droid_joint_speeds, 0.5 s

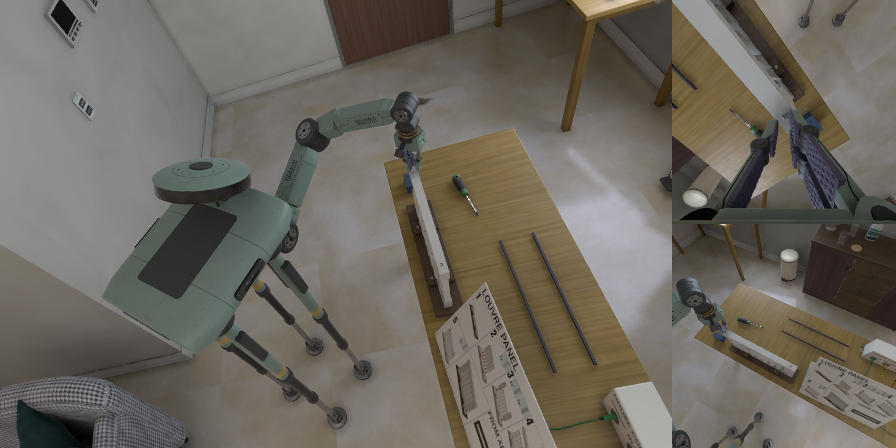R joints -4 115 73 81 67 109 98, 614 -343 1078, 0 0 -100, 4 100 0, 15. Torso joints 616. Base. Camera -238 -848 2170, 40 47 -79, 47 -84 -26

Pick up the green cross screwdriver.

[0.52, -0.02, 0.25, -0.94, 0.24, 0.06, 0.51, 0.88, 0.000, 0.000, 0.000, 0.000]
